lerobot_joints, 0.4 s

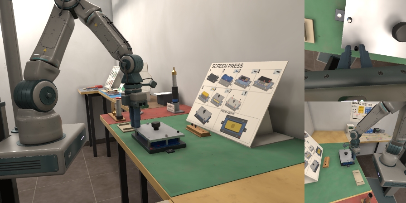R joints -60 25 -64 134 35 40 116, 402 22 58, 0 -1 -100, 55 -84 1, 17. Torso joints 444. Base. Camera 429 -882 283, 4 99 -16, 100 -5 -6
{"j1.pos": -59.8, "j2.pos": 24.9, "j3.pos": -64.2, "j4.pos": 134.3, "j5.pos": 35.5, "j6.pos": 39.9, "j7.pos": 116.1, "grip.pos": 16, "t1.pos": 443.6, "forward.pos": 0.0, "left.pos": 0.0, "turn_left.pos": 0.0}

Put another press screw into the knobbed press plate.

{"j1.pos": -49.4, "j2.pos": 19.2, "j3.pos": -50.8, "j4.pos": 134.2, "j5.pos": 25.2, "j6.pos": 36.1, "j7.pos": 77.5, "grip.pos": 20, "t1.pos": 443.6, "forward.pos": -0.1, "left.pos": 0.0, "turn_left.pos": 0.0}
